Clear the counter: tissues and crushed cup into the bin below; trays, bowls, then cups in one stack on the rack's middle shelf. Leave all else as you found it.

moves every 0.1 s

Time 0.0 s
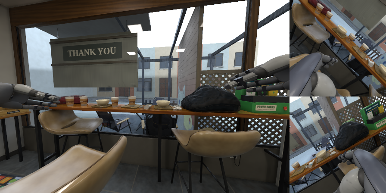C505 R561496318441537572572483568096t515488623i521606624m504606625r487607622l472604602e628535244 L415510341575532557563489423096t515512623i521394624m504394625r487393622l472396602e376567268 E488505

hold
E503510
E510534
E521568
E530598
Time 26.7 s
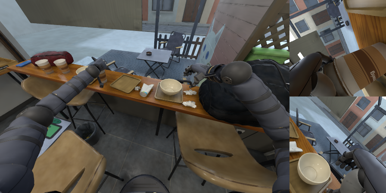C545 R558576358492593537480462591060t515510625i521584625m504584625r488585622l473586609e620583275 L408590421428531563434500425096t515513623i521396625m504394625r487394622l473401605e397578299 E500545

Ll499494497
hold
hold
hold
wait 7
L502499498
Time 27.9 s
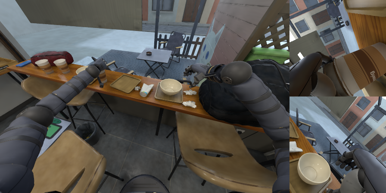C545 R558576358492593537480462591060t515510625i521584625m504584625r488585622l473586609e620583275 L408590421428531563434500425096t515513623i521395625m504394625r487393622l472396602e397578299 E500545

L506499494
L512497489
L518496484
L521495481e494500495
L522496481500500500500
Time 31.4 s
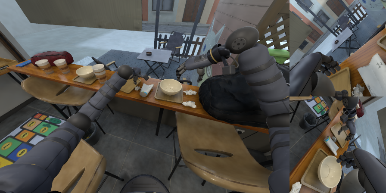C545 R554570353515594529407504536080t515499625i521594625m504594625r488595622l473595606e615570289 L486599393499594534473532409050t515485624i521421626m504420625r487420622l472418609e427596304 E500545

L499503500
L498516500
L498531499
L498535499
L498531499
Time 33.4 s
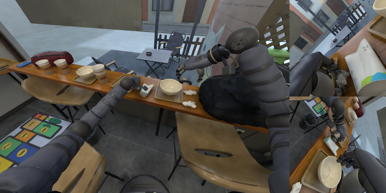C545 R554570353515594529407503536080t515499625i521594625m504594625r488595622l473595606e615570289 L485617393499594534473533409027t514475624i521434626m504433626r487433622l472429609e426604299 E500545

L500507501t501496500i500508499m500506499r500505500l500505500
Lt501495500i500509499m500506500r500505500l500505500
L499508502t502494500i500505499m500505500r500505500l500506500
L499509502i500503499m500505500r500505500l500506500
Lt502499500m500506500r500505500l500506500
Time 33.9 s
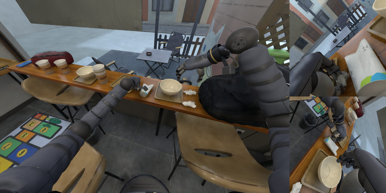C545 R554570353515594529407503536080t515499625i521594625m504594625r488595622l473595606e615570289 L485617393499594535473533410018t513472625i521437626m504441626r487441622l472438609e426604299 E500545

Lm500506500r500506500l500506500
L499510502m500507499r500506500l501506500
Lm500508498r500506500l501506500
Lm500508498r500506500l500506500
L499511501m500508499r500506499l500506500
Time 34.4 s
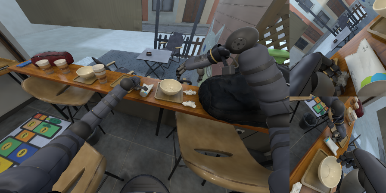C545 R554570353515594529407503536080t515499625i521594625m504594625r488595622l473595606e615570289 L485617394499594535473534410016t513473625i521438626m504448626r487448622l472447610e426604299 E500545

Lt502493499i500504499m501502499r501503499l500501500
Lt502488498i500507498m501503498r501502499l501500499
L498511500498499500500
R498502504 L499509500t502489498
R486508509 L499498501r500503500e498495503
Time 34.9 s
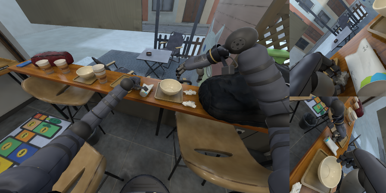C545 R553570354515594529407503536080t515499625i521594625m504594625r488595622l473595606e615570290 L485617394498594535473533410012t514471625i522440626m504448626r487448622l473449609e426604298 E500545

R473514514 L499485500i499507499m500505498l500501500
R467517516 L496473499t502490498r500503499
R466517515 L492469495i499507498
R467516514 L484470488500500499500r500502500l500501500
R467516514 L477473481500500498500t501492498i500506498
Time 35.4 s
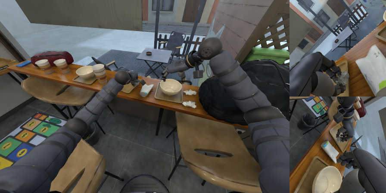C545 R536579362515595529407504536080t515499625i521594625m504594625r488595622l473595606e604574298 L480604390499594534474533409011t514471625i521441626m504449626r487453622l473451609e422600300 E500545

R466517514 L471475477500499497500
R466518515 L466477475
R467517515 L464477473500499498500t501491498
R467516515500499501500 L465477472500499497500t501490498
R467516514 L465477472499499497500t502489498i499506498m501505498
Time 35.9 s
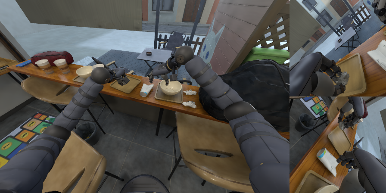C545 R518589370514595529407503535080t515499625i521594625m504594625r488595622l473595606e591577305 L463591376503594535477535409011t514471625i522441626m504449626r487453622l473451609e407599293 E500545

R467517514 L465477472499499498500i499507498e467491484
R467517515 L465477472500499498500
R467517515 L465477472500499497500t501489497
R467517515 L464476473500499497500m500506497
R470516514 L467478475499499498500
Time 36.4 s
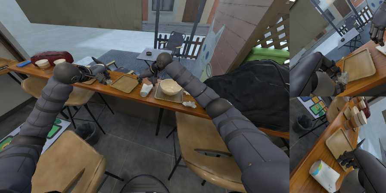C545 R500598378514595529407504535080t515499625i521594625m504594625r488595622l473595606e576579310 L444579361507593535480536409010t514470625i521441626m504449627r487453622l473451609e390595283 E500545

R481509508 L480487484
R494503503 L494495494
L501499500500500500500t501490498m500505498
Lt501492498i500505498
hold
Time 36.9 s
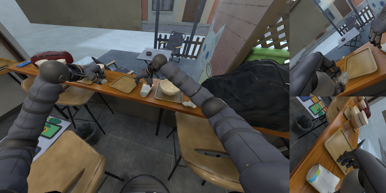C545 R497599379514595529407503535080t515499625i521594625m504594625r488595622l473595606e571579311 L440576358507593535481536409010t514470625i522442626m503450627r487453622l473451609e385593279 E500545

hold
R499515497 Li499505499
R499530494
R500535494
R500529496 L501500500
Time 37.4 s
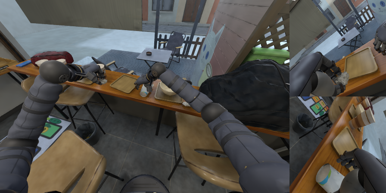C545 R497611377514595529407503535080t515499625i521594625m504594625r488595622l473595606e572585309 L440576358507593535481536409010t514470625i521442626m503450627r487453622l473451609e386593280 E500545

R500523497
R499516498
R500508499
hold
hold
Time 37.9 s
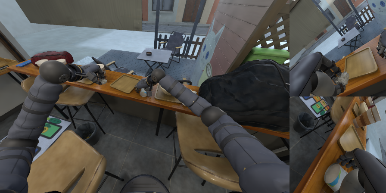C545 R497616377514595529406503535080t515499625i521594625m504594625r488595622l473595606e573588307 L440576358508593535481536409010t514470625i521442626m503450627r487453622l473451609e386593280 E500545

R500500500
Rt500504500i500496500m500496500r500496500l500489503
Ri500495500m500495500r500495500l500487503
Rt500504500i500495500m500495500r500495500
Rt500504500i500495500m500495500r500495500l500495500
Rt500504500i500495500m500495500r500495500l500496500
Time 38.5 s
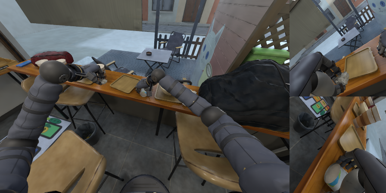C545 R497616377514595529406503535069t515504625i521588625m504588625r488589622l473582609e573588307 L440576358507593535481536409010t514470625i521442626m503450627r487453622l473451609e386593280 E500545

Rt500504500i500495500m500495500r500495500l500496500
Rt500504500i500495500m500495500r500495500l500495500
Rt500504500i500495500m500495500r500495500l500496500
Rt500504500i500495500m500495500r500495500l500496500
Rt500499500i500495500m500501500r500495500l500495500
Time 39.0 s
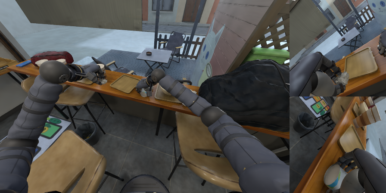C545 R497616377514595529406503535058t515508624i521580625m504582626r488581622l472575609e573588307 L440576358507593535481536409010t514470625i521442626m503450627r487453622l473451609e386593280 E500545

Ri500495500m500501500r500495500
Ri500499500r500500499l500495500
Rt500507500m500498500r500499500l500505500
Rt500511500i500499500m500497500
Rt500509500i500497500r500499500
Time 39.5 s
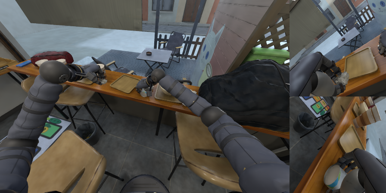C545 R497616377514595529406503535056t515509625i521578626m504582626r488579622l472575609e573588307 L440576358507593535481536409010t514470625i521442626m503450627r487453622l473451609e386593280 E500545

Rt500508499i500495499m500496499l500500499
Ri500494499r500498500l500499500
Rr500498500
Ri500496500
R500497500t500507500
R500486500
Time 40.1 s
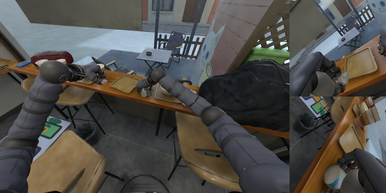C545 R497616377514595529407503535053t516511624i521577626m504580625r488578622l472575609e573588307 L440576358507593535481536409010t514470625i521442626m503450627r487453622l473451609e386593280 E500545

R500474500
R502467499e503482507
R506465497500501500500
R512463496501505502500
R517460494501509505500t499508500i500494499m500496500l500498500
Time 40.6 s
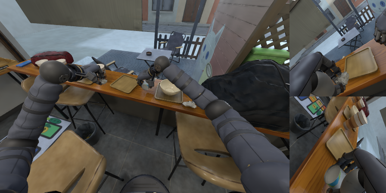C545 R500597376513595529408501540052t516511624i521577626m504580625r488577622l472575609e575581310 L440576358508593535481536409010t514470625i521442626m503450627r487453622l473451609e386593280 E500545

R522458493501511506500
R525459492501511506500
R527465491501511506500
R528471491501512507500
R530479491502513508500
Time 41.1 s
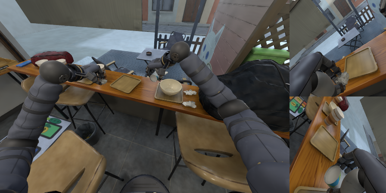C545 R514579371508595530420488558050t515512625i521575625m504579625r488577622l472574609e586577308 L440576358508593535481536409010t514470625i521442626m503450627r487453622l473451609e386593280 E500545

R533487490502514508500t501508500r500499500
R534493489501515508500
R535497489501515508500
R535500489502515508500
R534500489502515508500
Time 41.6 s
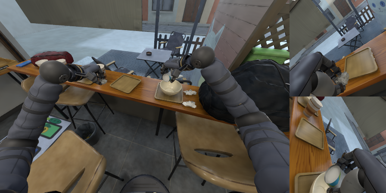C545 R532576366501595532441475577050t515512625i521575625m504579625r488576622l472574609e601581298 L440576358508593535481536409010t514470625i521442626m503450627r487453622l473451609e386593280 E500545

R534500489502515509500
R535500489501515509500
R535500489501515508500
R535500489502515508500
R535500489502515508500
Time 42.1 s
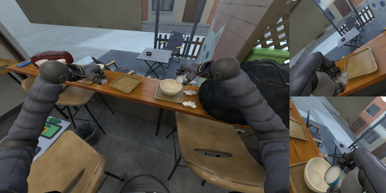C545 R551576360495593536470465589049t515513625i521575625m504578625r488576622l472574609e613585284 L440576358508593535481536409010t514470625i521442626m503450627r487453622l473451609e386593280 E500545

R532500489501514508500
R520500493501508505500
hold
hold
hold
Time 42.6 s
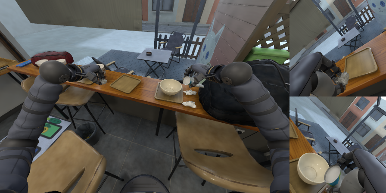C545 R558576358492592537481462591049t515513625i521575625m504578625r488576622l472574609e619586276 L440576358507593535481536409010t514470625i521442626m503450627r487453622l473451609e386593280 E500545

hold
hold
hold
B497500504
R500500500 B490500512
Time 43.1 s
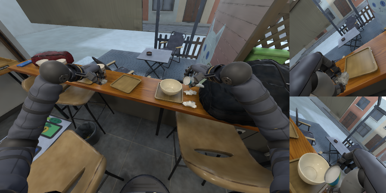C545 R558576357493593537481462591049t515513625i521575625m504578625r488576622l472574609e619586275 L440577358507593535481536409010t514470625i521442626m503450627r487453622l473451609e386593280 E500545

B483500522
L498498496 B476499532
R498497496 B470499540
L498499497 B463498547
B458498553
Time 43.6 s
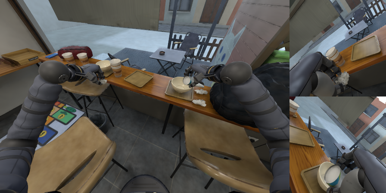C545 R558576358493593537481462591049t515513625i521575625m504578625r488576622l472574609e620586275 L440577358507593535481535409010t514470625i521442626m503450627r487453622l473451609e387593284 E500545

R500500499 B453497561
B448497566
R499499498 B444496571
Rt501506499r500499500 B441496575
L500499498500499500500 B439495578
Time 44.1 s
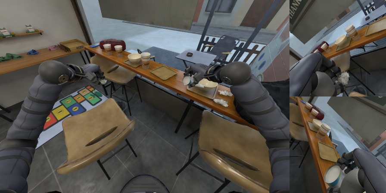C545 R557576358493593537481462591049t516513625i521575625m504578625r488576622l472574609e620586276 L440576358508593535481536409010t514470625i521442626m503450627r487453622l473451609e388593286 E500545

B437495580
R501500500 B436495581
B435495581
B436495581
B437495580
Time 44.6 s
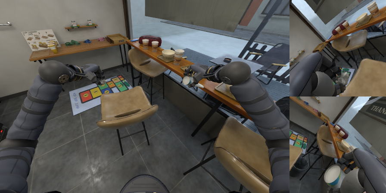C545 R557576358493593537481462591049t516513624i521575625m504578625r488575622l472574609e620586277 L440576358508593535482536408010t514470625i521442626m503450627r487453622l473451609e388593286 E500545

B440495577
B442495573
R502500500 B446496568
B450496562
B455497556
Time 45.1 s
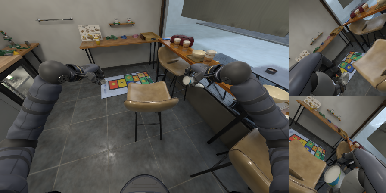C545 R557576358493593537481462591049t516513624i521575625m504578625r488575622l472574609e620586277 L440576358507593535482536408009t514470625i521442626m503450627r487453622l473451609e387593285 E500545

B460497549
L502501502 B466498541
R502501501 B473498534
B480499524
B486499516
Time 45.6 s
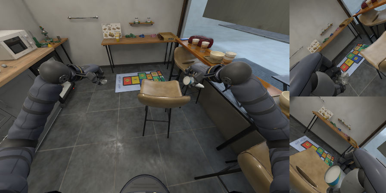C545 R558575358493592537481462590049t516513624i521575625m504578625r488575622l472574609e619586277 L440576358508593535482536408009t514470625i521442626m503450627r487453622l473451609e386593281 E500545

R502502502e503497498 L502500503 B493499508
L502500502 B500499506
L501501502500501500500 B509499512
B518499525
L498502502 B526500540
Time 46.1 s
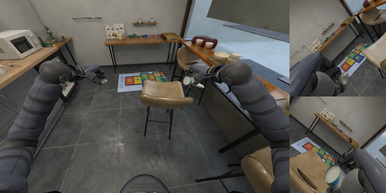C545 R558576358493592538481462590049t516513624i521575625m504578625r488575622l472574609e619585274 L440576359508593535481536409009t514470625i521442626m503450627r487453622l473451609e386593280 E500545

R497501504 L497502502 B534501554
B541502562
R497500502 L497501501 B547503568
B553504575
R499500501 L499500501500499500500 B558505580
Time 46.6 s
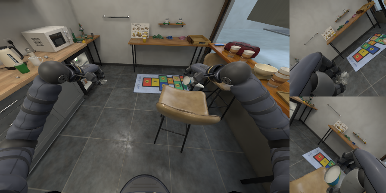C545 R557576358492592537481462590049t516513624i521575625m504578625r488575622l472574609e620585270 L440576358507593535481536409009t514470625i521442626m503450627r487453622l473451609e387593280 E500545

B561505583
B562506585
B564506585
R498499499 L498500499 B564507583
Rt499507500r500499500 B562506579
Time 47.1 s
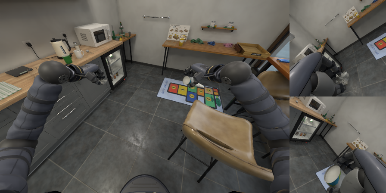C545 R557576358492593537481462591049t516513624i521575625m504578625r488575622l472574609e620585269 L440576358507593535482536408009t514470625i521442626m503450627r487453622l473451609e387593279 E500545

B559506574
B555505567
L500499498 B550505561
B544504553
R501498497 B537503543
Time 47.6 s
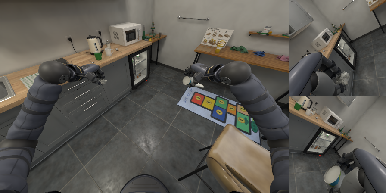C545 R557576358493593537481462591049t515513625i521575625m504578625r488575622l472574609e620585272 L440577358507593535482536408009t514470625i521442626m503450627r487453622l473451609e387593278 E500545

L501499498 B529503533
B521502524
L502498497 B512502513
R502499496 L502498498 B505502503
B503502499
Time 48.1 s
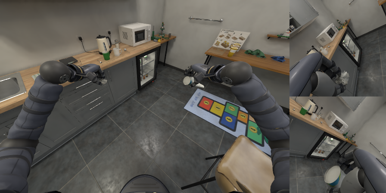C545 R558576357493593537481462591049t515513625i521575625m504578625r488575622l472574609e619585276 L441577358508593535482536408009t514470625i521442626m503450627r487453622l473451609e386593279 E500545

B507502496
L500500500500501500500 B513502492
B519502486
B524501479
B528501471
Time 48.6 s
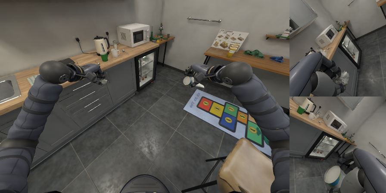C545 R558576357493593537481462591049t515513625i521575625m504578625r488575622l472574609e619585275 L441576358508593535481536409009t514470625i521442626m503450627r487453622l473451609e386593277 E500545

R502500500500501500500 B532500465
L502499500 B537500461
B542499457
B546498455
B550497452
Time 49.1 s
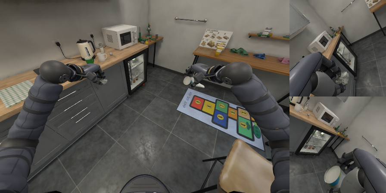C545 R558576358493593537482462591049t515513625i521575625m504578625r488575622l472574609e619585275 L441576358508593535481536409009t514470625i521442626m503450627r487453622l473451609e386593276 E500545

B554497452
R502500500t501507499i499496500r500499500 L502500500 B558496451
B561496450
B564495450
B566495450
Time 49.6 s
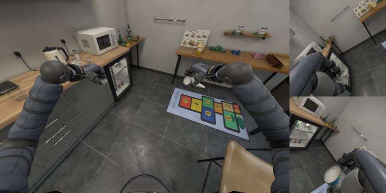C545 R558576358493593537482462591049t516513624i520575626m504578625r488574622l472574609e619585275 L441576358508593535481536409009t514470625i521442626m503450627r487453622l473451609e385593274 E500545

B569494449
B571494450
B573494452
B574495453
B575495453
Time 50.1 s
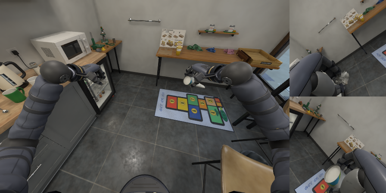C545 R558576358493593537482462591049t516513624i520575626m504578625r488574622l472574609e618585274 L441576358508593535481536409009t514470625i521442626m503450627r487453622l473451609e385593274 E500545

B576495452
B576495451
B576495451
B575495452
R501500499 B575495452
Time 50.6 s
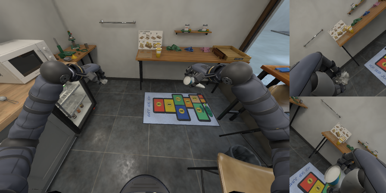C545 R558576357493593537482462591049t516513624i520575626m504578625r488574622l472574609e618585274 L441576358508593535481536409009t514470625i521442626m503450627r487453622l473451609e385593273 E500545

B574495453
Rt499506499r500499500 B573496455
B571496457
B569496457
B566497459
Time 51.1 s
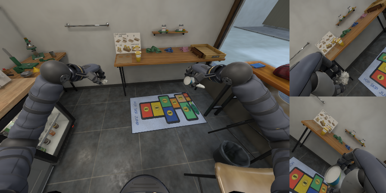C545 R558576357493593537482462591049t515513624i520575626m504578625r487574622l472574609e619585274 L441577358508593535481536409009t514470625i521442626m503450627r487453622l473451609e385593274 E500545

B563497463
L500499498 B561498464
B558498465
B554498468
B550498469
